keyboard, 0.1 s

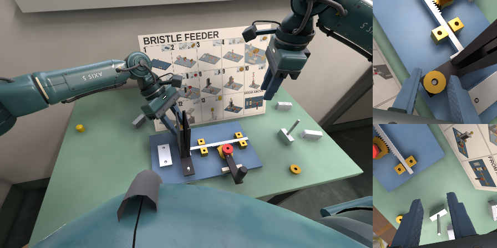R 216 275 348, 0 100 0, 14 0 99, 32. L -25 394 321, 49 82 -29, -52 1 -85, 35. Base. Head -12 50. Camera 1256, 0 77 64, 100 0 0

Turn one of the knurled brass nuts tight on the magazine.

L> q8
